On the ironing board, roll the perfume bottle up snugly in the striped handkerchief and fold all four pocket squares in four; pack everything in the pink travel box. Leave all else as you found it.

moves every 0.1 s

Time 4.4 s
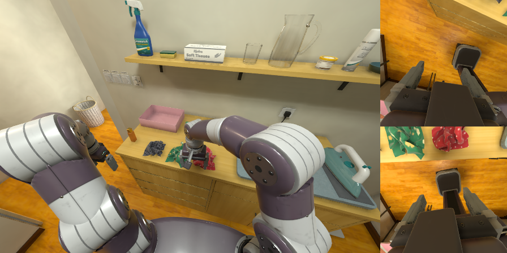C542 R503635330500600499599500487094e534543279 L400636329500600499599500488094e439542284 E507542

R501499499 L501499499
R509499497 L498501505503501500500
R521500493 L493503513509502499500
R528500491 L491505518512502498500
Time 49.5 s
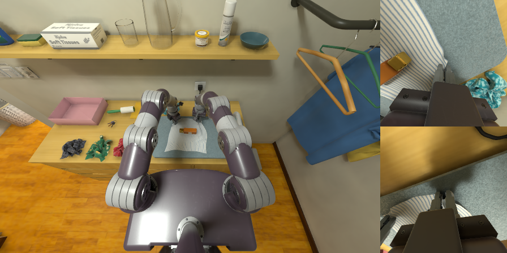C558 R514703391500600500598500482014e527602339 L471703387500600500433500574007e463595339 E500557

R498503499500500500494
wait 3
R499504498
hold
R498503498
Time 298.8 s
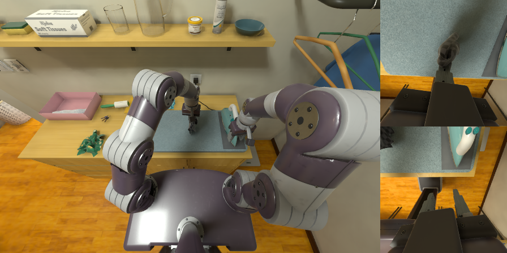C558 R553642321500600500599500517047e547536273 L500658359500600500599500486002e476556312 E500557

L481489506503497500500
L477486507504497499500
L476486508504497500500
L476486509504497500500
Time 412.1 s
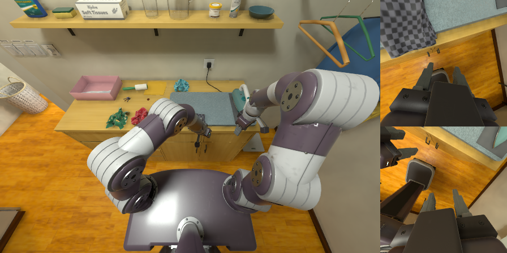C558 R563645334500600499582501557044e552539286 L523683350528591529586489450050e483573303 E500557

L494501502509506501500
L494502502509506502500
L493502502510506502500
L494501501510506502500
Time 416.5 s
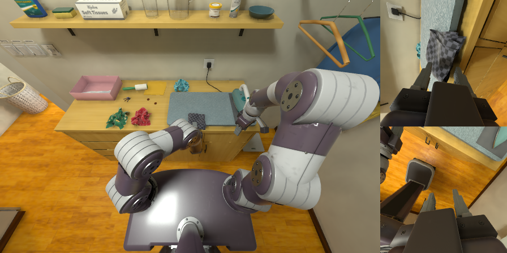C558 R563645334500600499582500557044e552539286 L507690370500547588500588453056e492597303 E500557

hold
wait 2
L500499500
L500499501
L499499502
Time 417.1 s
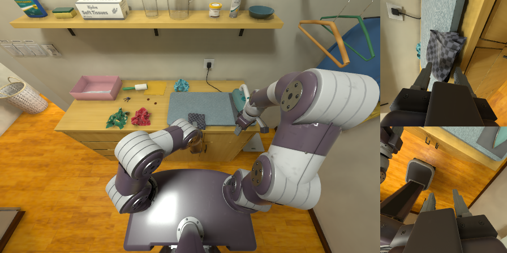C558 R563645334500600499582500557044e552539286 L507690371500547589500589453056e492597304 E500557

L499499502499500500500
L499500502
L499500502
L499500502
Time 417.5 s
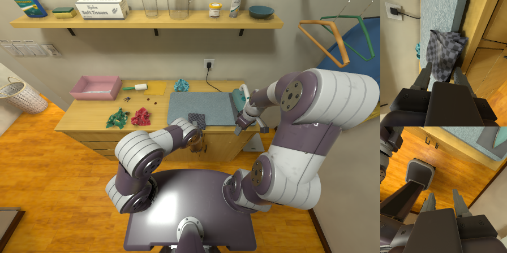C558 R563645334500600499582500557044e552539286 L507690372500547588500588453056e491597305 E500557

L499499502
hold
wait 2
L499499500
L499499501
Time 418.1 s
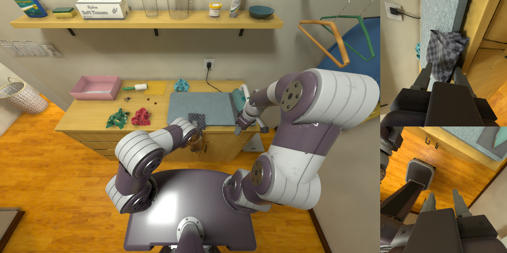C558 R563645334500600499582500557044e552539286 L507690373500547588500588453056e491597305 E500557

L499500502
L500499503
L500499503501501500500
L499499503
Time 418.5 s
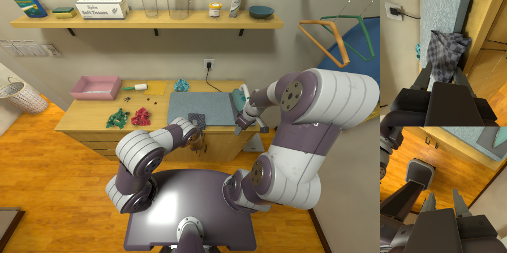C558 R563645334500600499582500557044e552539286 L507690374501547588500588453056e491598306 E500557

L499499502
L499499502
L499499502
hold
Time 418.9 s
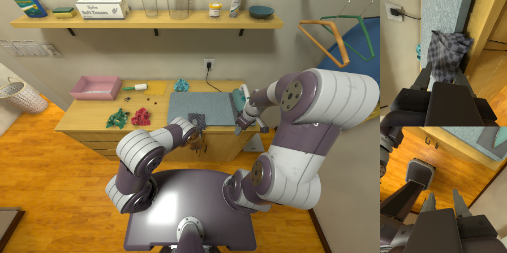C558 R563645334500600499582500557044e552539286 L507690376501547588499588453056e490598307 E500557

hold
hold
L499498499
L499497499500499500500
L498496499
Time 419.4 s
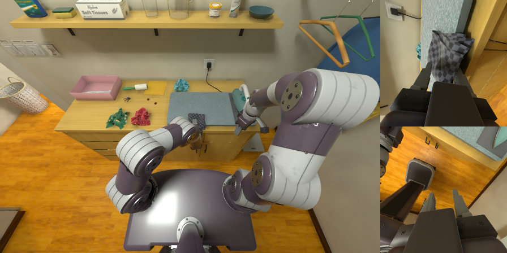C558 R563645334500600499582500557044e552539286 L507690376500547588500588453056e491598307 E500557

L499496499
hold
hold
hold
L499498496
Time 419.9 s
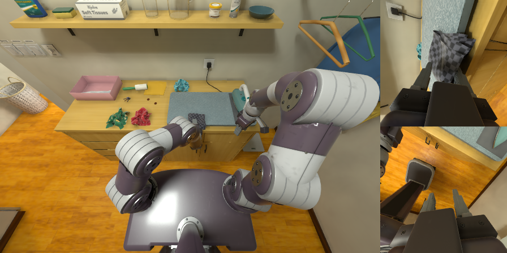C558 R563645334500600499582500557044e552539286 L507689376500547588500588453056e491597306 E500557

L499498493
L499498491
L499499491
L498500490
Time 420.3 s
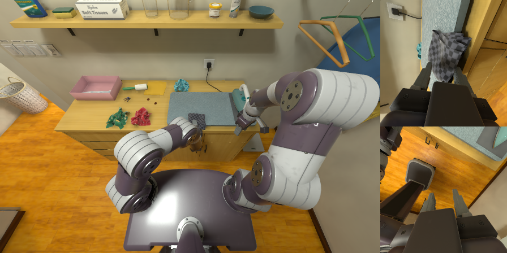C558 R563645334500600499582500557044e552539286 L507689372500547588500588453056e491596305 E500557

L496501490
L495501491
L494501493500500500505
L492500496
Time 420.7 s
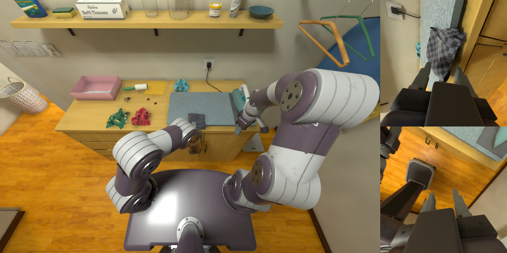C558 R563645334500600499582500557044e552539286 L505690369500547588500588453061e491596304 E500557

L491500499500500500497
L489501499
L488501499
L487500500
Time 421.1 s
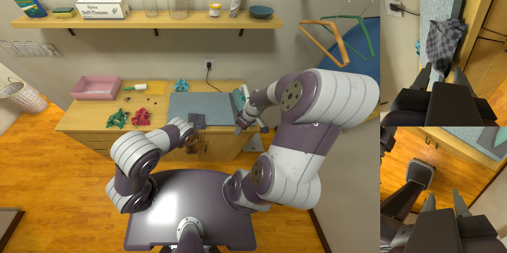C558 R563645334500600499582500557044e552539286 L500690369500547588500588453058e489596305 E500557

L487500500
L492499499
L497499499
hold
hold
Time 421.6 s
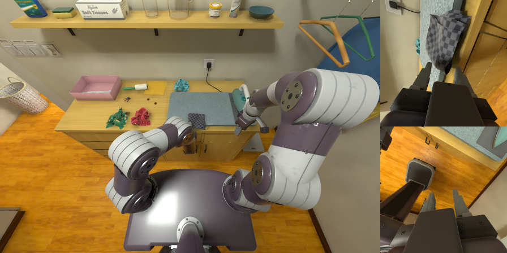C558 R563645334500600499582500557044e552539286 L498690369500547588500588453058e487596305 E500557

L499498499505500500500
L498498499509500500500
L498498498511500500500
L498499497510500500500
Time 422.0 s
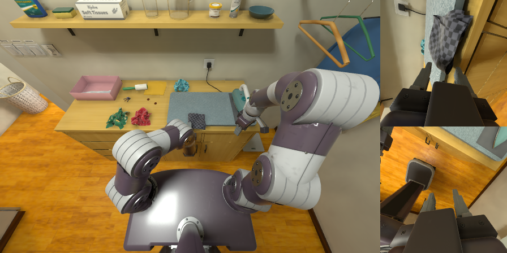C558 R563645334500600499582500557044e552539286 L497690369500538593500593462058e488601305 E500557

L499499498507500500500
hold
L499499499
hold
hold
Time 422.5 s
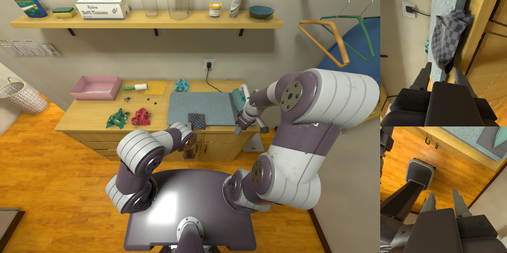C558 R563645334500600499582500557044e552539286 L497690369500532595500595468058e488604304 E500557

L499499501
L499499503
L499499503
L499499503
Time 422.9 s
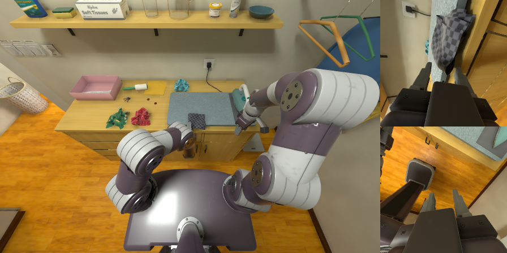C558 R563645334500600499582500557044e552539286 L497690370500532595500595468058e488604305 E500557

L499499503
L499499503
L499500503
L499500503
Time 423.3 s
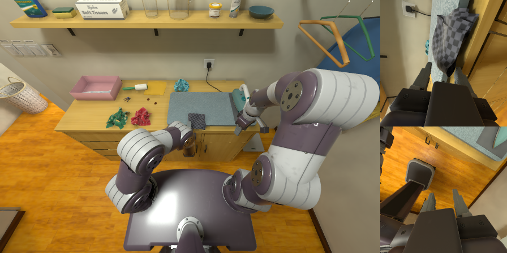C558 R563645334500600499582500557044e552539286 L497690372500532595500595468058e488604306 E500557

L499499503
L499499504
L499499504
L499499503
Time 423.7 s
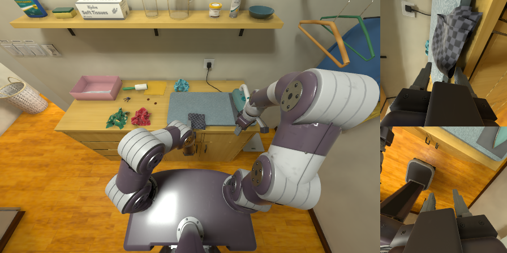C558 R563645334500600499582500557044e552539286 L497690374500532595500595468058e487604307 E500557

L499499503
L499499503
hold
hold
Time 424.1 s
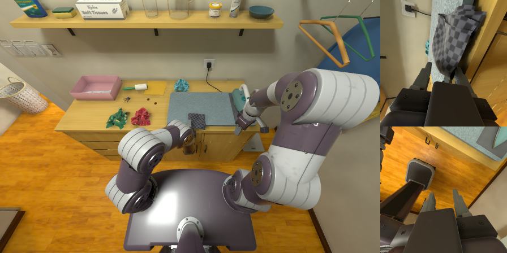C558 R563645334500600499582500557044e552539286 L497690376500532595500595468058e487604308 E500557

hold
L500497499501500500500
L500495499502500500500
L500495499503500499500
L499495499504500499503
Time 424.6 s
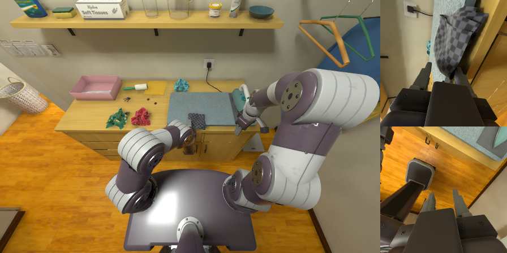C558 R563645334500600499582500557044e552539286 L497689376501530595500595470058e487605307 E500557

L499495499506500500500
L499494498508499500495
L499494496510499500500
L500495496509500500500
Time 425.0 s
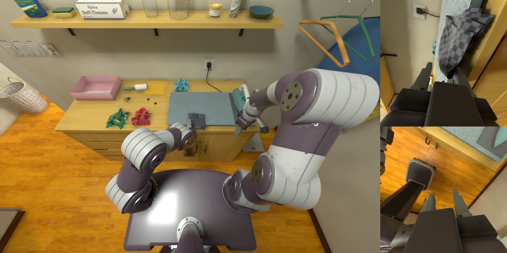C558 R563645334500600499582500557044e552539286 L497687375500519598501598481056e488608307 E500557

L500497497506501500500
L499498498
hold
hold
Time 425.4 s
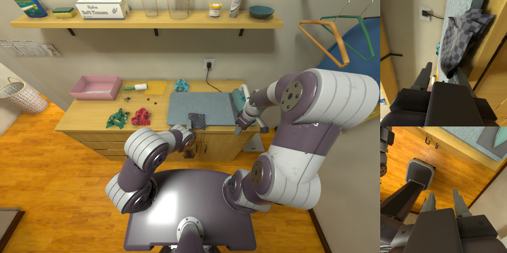C558 R563645334500600499582500557044e552539286 L497686375501514599500599486056e488611306 E500557

hold
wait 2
L500497498503499500496
L500496497506499500500
L500496498507500501500
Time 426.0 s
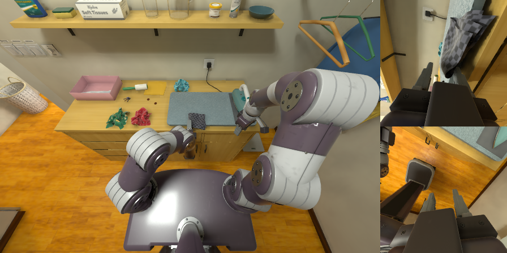C558 R563645334500600499582500557044e552539286 L497685374500509600500600491052e489612306 E500557

L501496499507500501500
L502497499505500500500
L503498498
L505499499501500500503
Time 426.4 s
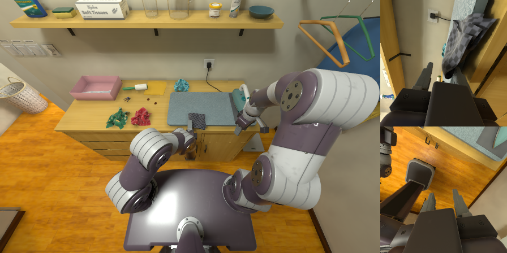C558 R563645334500600499582500557044e552539286 L499684374500503600500600497052e489615305 E500557

L506499499500500500500
L507500499500500500494
L507500499
L505500499
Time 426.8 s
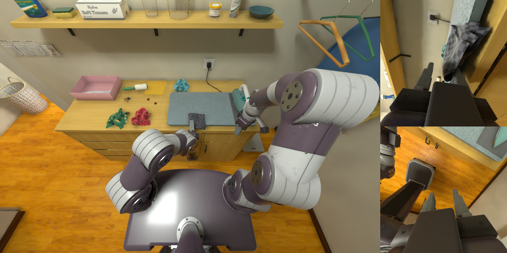C558 R563645334500600499582500557044e552539286 L502685374500503600499600497050e491616305 E500557

hold
hold
hold
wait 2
L494498499500501500505e494500499
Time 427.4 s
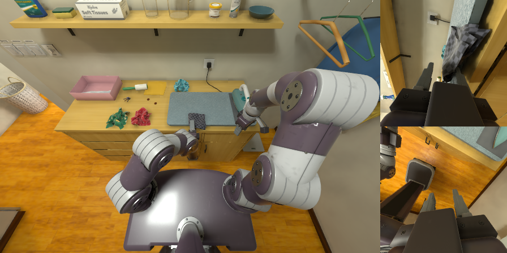C558 R563645334500600499582500557044e552539286 L502685374500503600499600497051e491616305 E500557

L490498499
L488498499500500499497
L488499498499500499500
L492501499496500500504
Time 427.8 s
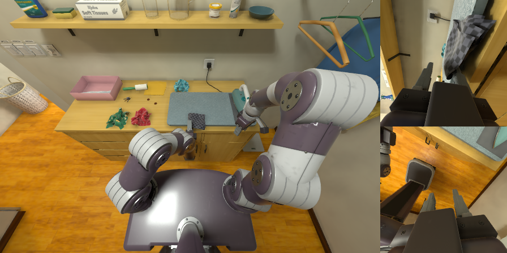C558 R563645334500600499582500557044e552539286 L498685374501505600500600495052e488615305 E500557

L496504501492500500500
L498505501490500500500
L499505501489500500500
L500505501490500500500
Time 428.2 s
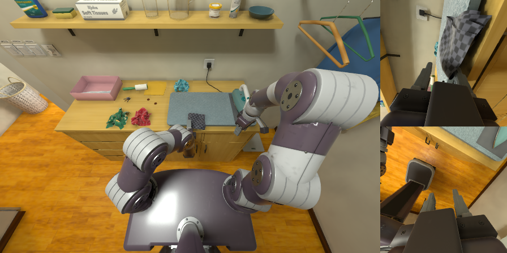C558 R563645334500600499582500557044e552539287 L497687375501519598500598481056e487610306 E500557

L500505502491500500500
L500506502491500499500
L500506501491500499505
L499503500494500500500
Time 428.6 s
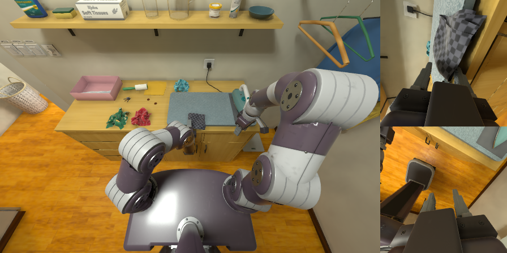C558 R563645334500600499582500557044e552539286 L497690376501531595500595469061e487606307 E500557

L499500499
hold
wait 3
L502499499500500500503
L505499499500500500503
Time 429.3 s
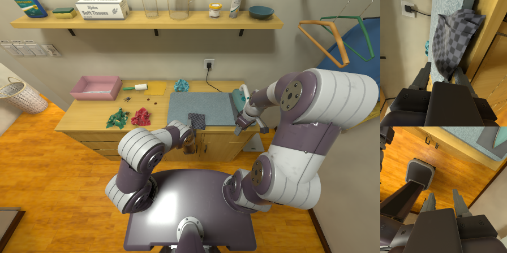C558 R563645334500600499582500557044e552539286 L498690376501532595500595468062e487605307 E500557

L507499499500500500496
L508500500
L508500500
L507499499
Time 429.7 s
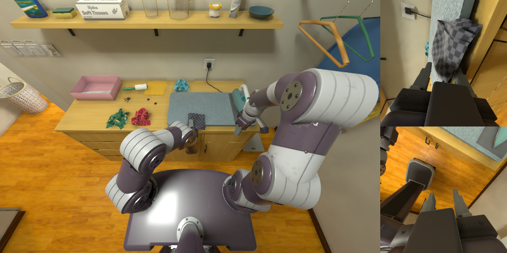C558 R563645334500600499582500557044e552539286 L501690376500533595500595467058e489605307 E500557

L507499498
L506499498
L506499499
L506499500
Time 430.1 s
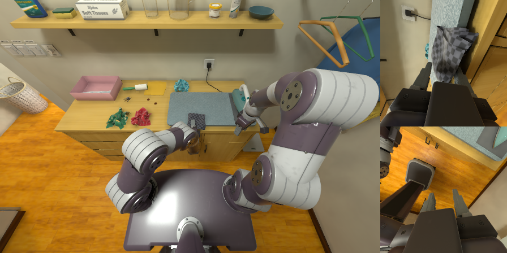C558 R563645334500600499582500557044e552539286 L504690376501533595500595467058e491606306 E500557

L504499499
hold
hold
hold
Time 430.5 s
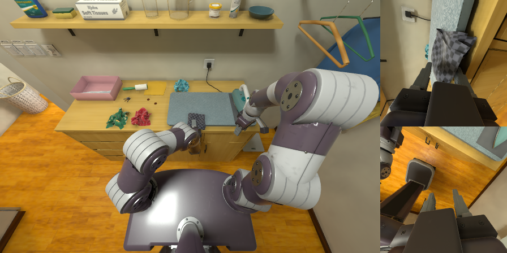C558 R563645334500600499582500557044e552539286 L505690376501533595500595467058e491606306 E500557

L499497499502500500503
L500495499504500500500
L500494499505500499495
L500495498505500499489
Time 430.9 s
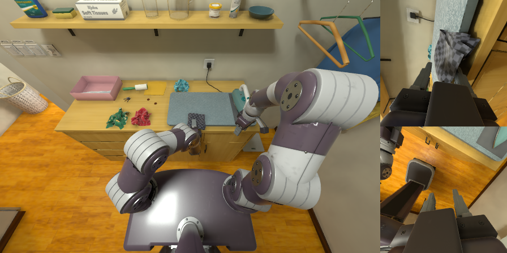C558 R563645334500600499582500557044e552539286 L506689376501527596500596473049e491607305 E500557

L499495497506500500500
L499495497508500500500
L499495497509500500500
L499496497508500500494
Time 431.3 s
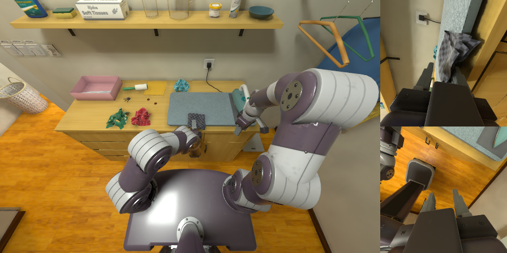C558 R563645334500600499582500557044e552539286 L506687375501517599500599483043e492611305 E500557

L499496497508500500500
L499496496508500500500
L499496497507500500500
L499497498507500500500
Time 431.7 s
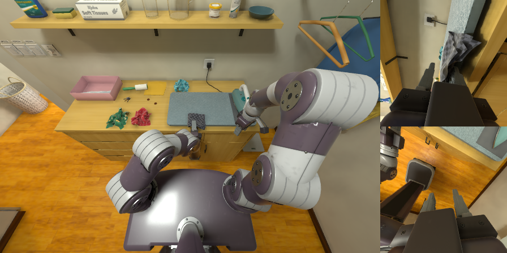C558 R563645334500600499582500557044e552539286 L506686374501506600500600494044e493615304 E500557

L499498498
hold
hold
hold
L499498497500500500503
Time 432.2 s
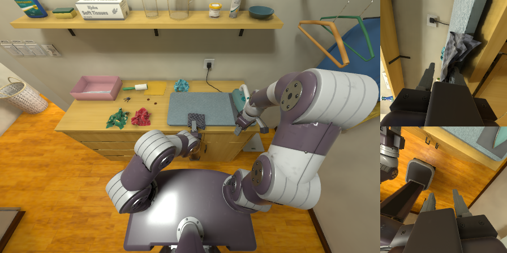C558 R563645334500600499582500557044e552539286 L506686374501504600500600496044e493617304 E500557

L500498494
L500498493501499500495
L500498493501499500493
L499497495502500500500
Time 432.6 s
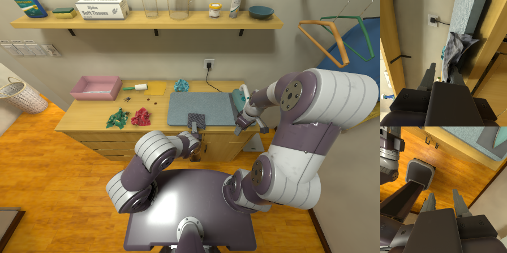C558 R563645334500600499582500557044e552539287 L506685372500503600500600497040e494617302 E500557

L499496497503500500500
L499497500503500500500
L499498502
L499498503
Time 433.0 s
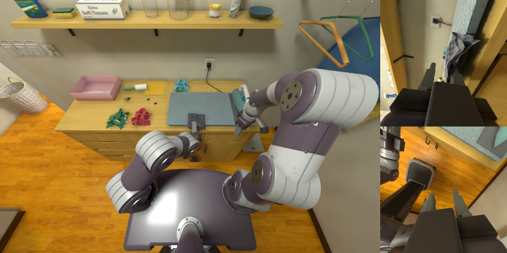C558 R563645334500600499582500557044e552539286 L506684372500500600500600500040e494618302 E500557

L499499503
L499499503
L499499503
hold
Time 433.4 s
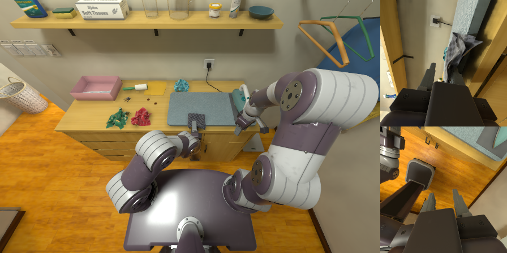C558 R563645334500600499582500557044e552539286 L506684374500500600500600500040e493618303 E500557

L499499500
hold
hold
L499503499500500500486
L499506499500500500472
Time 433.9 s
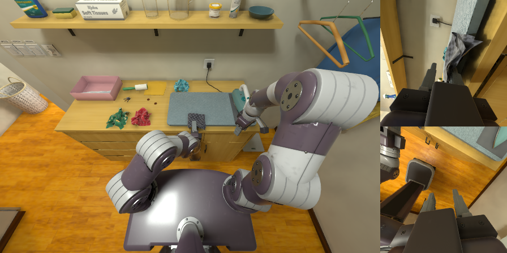C558 R563645334500600499582500557044e552539287 L506685374500500600500600500020e493619304 E500557

L499508499
L500507499500500500494
L500505498499500500494
L499502498
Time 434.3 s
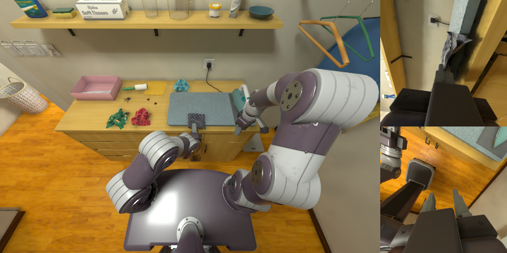C558 R563645334500600499582500557044e552539286 L506688374500500600500600500004e493622303 E500557

L499501499
L499501499
L499501499
L499501499
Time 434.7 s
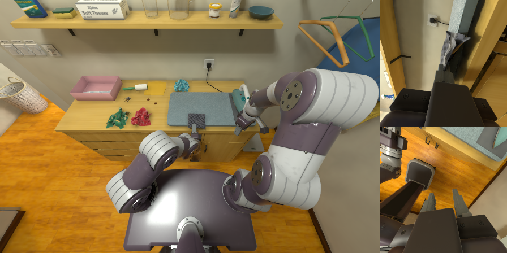C558 R563645334500600499582500557044e552539286 L506689374500501600500600499004e493622303 E500557

hold
hold
hold
L499492499498500500500
L499485500495501500500
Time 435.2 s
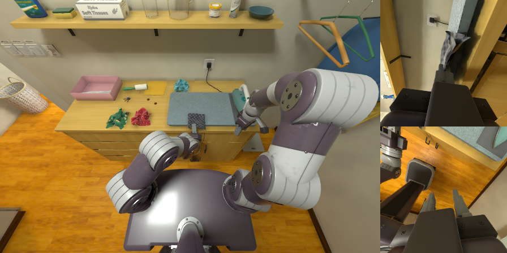C558 R563645334500600499582500557044e552539286 L506688374500502600500600498004e493621303 E500557

L499482500494501500500
L499482501493500500500
L499481503492499500500
Re500501500 L499481505490500500500e492466498
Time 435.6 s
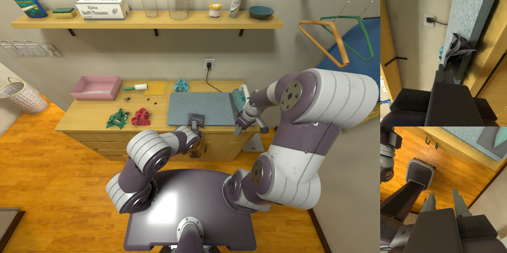C558 R563645334500600499582500557044e552539287 L506681375501513599500599487004e492607304 E500557

L500480507489500500500
L499480508489500500500
L499480509489500500500
L499480509490500499500
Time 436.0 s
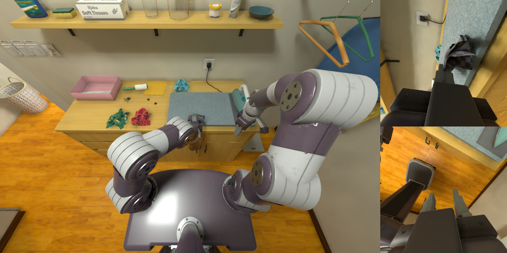C558 R563645334500600499582501557044e552539286 L506673378501529596499596471004e488592304 E500557

L499480508490499499500
L499480508490500500500
L499481508490500500500
L498481508491500500500
